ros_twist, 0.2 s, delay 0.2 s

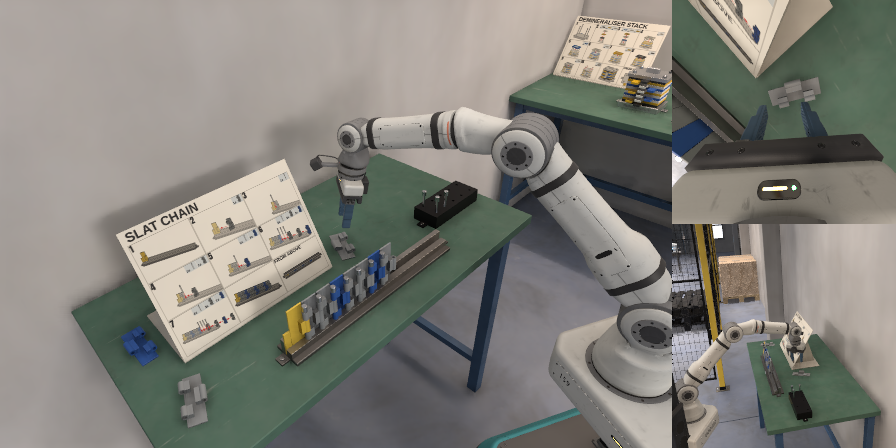R 506 -518 112, 18 -1 -98, -15 -99 -2, 48. Base. Camera 766 409 782, -20 -79 -58, -96 29 -6

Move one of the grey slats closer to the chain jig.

twist: {linear: {x: 0.006, y: -0.010, z: -0.052}, angular: {x: 0.00, y: -0.01, z: 0.16}}
gripper: {position: 0.048}
cmd_vel: {linear: {x: 0.000, y: 0.000}, angular: {z: 0.00}}
